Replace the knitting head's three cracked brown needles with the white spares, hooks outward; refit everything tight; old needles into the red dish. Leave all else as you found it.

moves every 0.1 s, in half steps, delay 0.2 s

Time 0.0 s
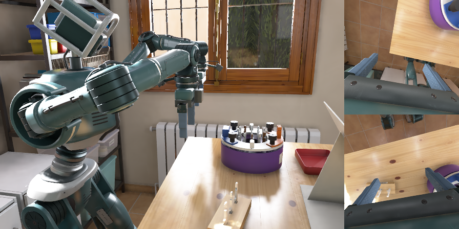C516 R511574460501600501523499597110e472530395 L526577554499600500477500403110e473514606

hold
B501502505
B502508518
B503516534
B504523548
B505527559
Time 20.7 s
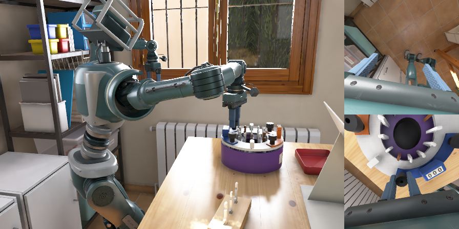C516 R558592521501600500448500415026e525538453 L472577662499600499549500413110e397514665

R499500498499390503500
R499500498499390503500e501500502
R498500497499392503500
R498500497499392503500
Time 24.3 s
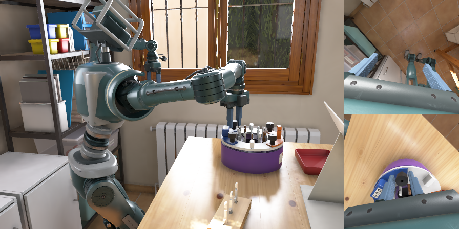C516 R557591521500600500587500549033e525541453 L472577662499600499549500413110e397514665

R500500500500608500500e498492501
R500500500500608500500
R500500500499608498500
R500500500499608498500
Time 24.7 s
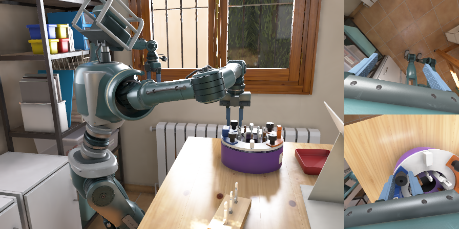C516 R557592521500600500595500468033e525539453 L472577662499600500549500413110e397514665

R500500500499608498500e498492501
R500500500497608499500
R498500501499608498500
R500500500500608500500
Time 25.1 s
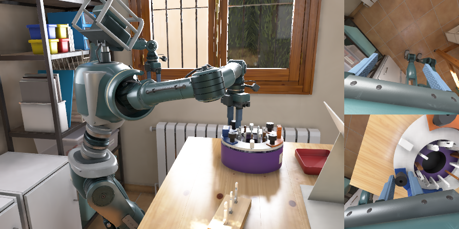C516 R557592521500600500541500409033e525539452 L472577662499600499549500413110e397514665

R500500500500608500500e498492501
R500500500499610498500
R498500501499610498500
R500500500500608500500
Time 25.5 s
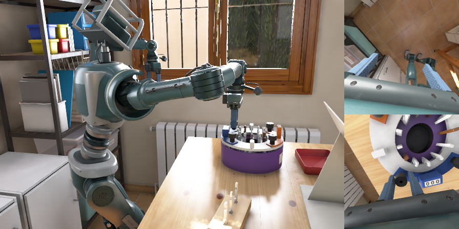C516 R557592521500600500461500408033e525538453 L472577662499600500549500413110e397514665

R500500500500608500500e498488504
R500500500497608499500
R500498500497594499488
R500500500500518500500
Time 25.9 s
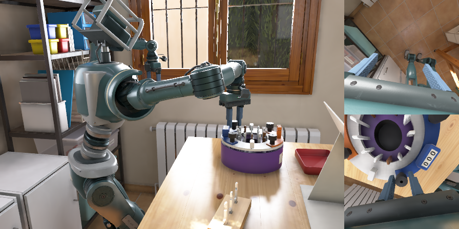C516 R557592521500600500406500467033e524536453 L472577662499600500549500413110e397514665

R500500500503434501500
R500500500501396502500
R500500500501392502500e501500502
R500500500501392502492
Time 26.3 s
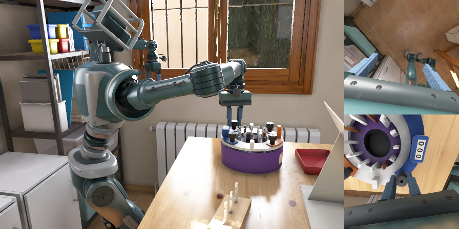C516 R557591521500600500400500491026e525536453 L472577662499600500549500413110e397514665

R499500498501392502500
R499500498501392502500
R499500498499392503500e502504499
R499500498500390504500
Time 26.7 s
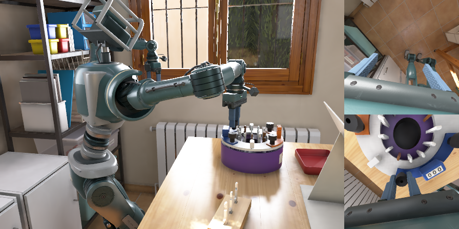C516 R557591521501600500439500421026e525537453 L472577662499600499549500413110e397514665

R499500498500390504500
R499500498499392503500e500500500
R499500498501392502500
R499500498501392502500
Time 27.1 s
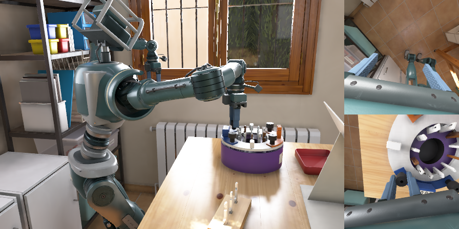C516 R557591521500600500517500402026e525539453 L472577663499600499549500413110e397514665

R499500498499392503500
R498500497499392503500e500500500
R500500496499390503500
R500500496499390503500
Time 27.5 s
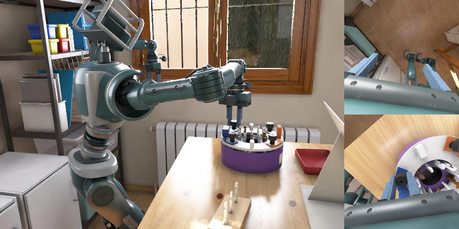C516 R557591521501600500589499455026e525540453 L472577662499600499549500413110e397514665

R501500497499392503500
R501500497499392503500e500500500
R501500497500392504500
R501500497499392503500
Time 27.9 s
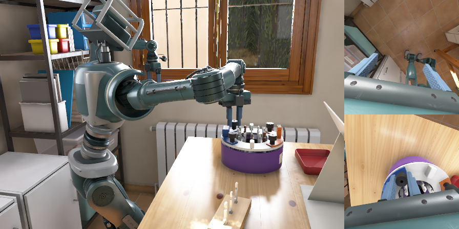C516 R557591521501600500594499535026e525541452 L472577663499600499549500413110e397514665

R501500497499392503500
R501500497499392503500e501498502
R501500497499392503500
R501500497499392503500
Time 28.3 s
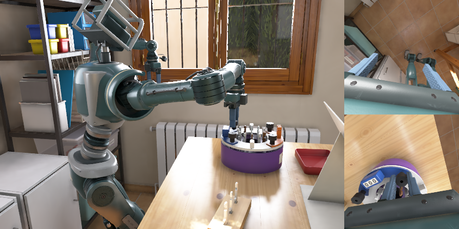C516 R557591521501600501538499593026e525542452 L472577662499600499549500413110e397514665

R501500497499392503500
R501500497498392501500e501500502
R501500497498400501500
R501500497498436501500
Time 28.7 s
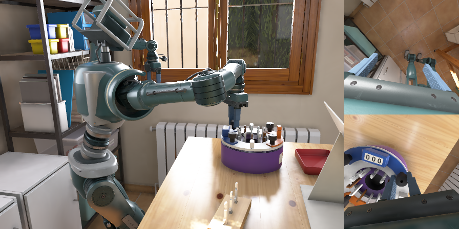C516 R557591521500600501458499591026e526542452 L472577663499600499549500413110e397514665

hold
hold
hold
R501500497498546501510
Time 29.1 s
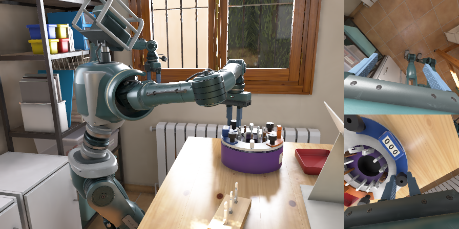C516 R557591521501600501420500560026e526542452 L472577663499600499549500413110e397514665

R501500497498592501507
R502500499498608501500e499490503
R501500502499608498500
R498498501499608498500
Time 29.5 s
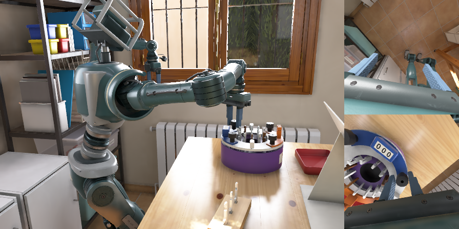C516 R557591521500600500444500583035e526542452 L472577662499600499549500413110e397514665

R497500499500608500500
R500502500500608500500e499496498
R500500500499608498500
R500500500499608498500
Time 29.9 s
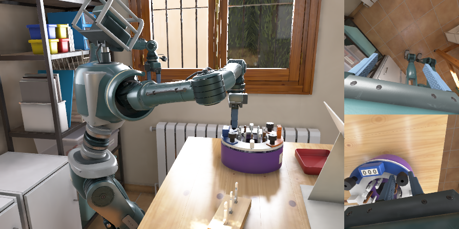C516 R557591521500600500523500597033e525542452 L472577662499600499549500413110e397514665

R500500500499608498500e498494501
R500500500500608500500
R501500502500608500500
R500500500499608498500e499492503
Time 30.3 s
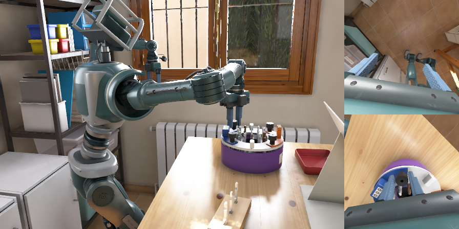C516 R557591521500600500587500549033e525540452 L472577662499600499549500413110e397514665

R500500500499606498500
R500500500499606498500
R500500500500608500500
R500500500500608500500e498492501
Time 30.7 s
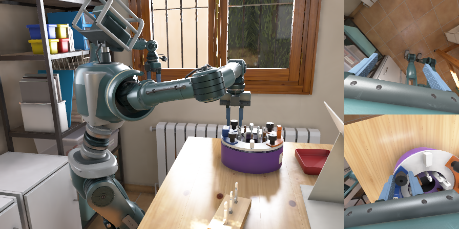C516 R557591521500600500595500470033e525539453 L472577662499600499549500413110e397514665

R500500500499608498500
R500498500497608499500
R498500501498592501488
R500502500500516500500
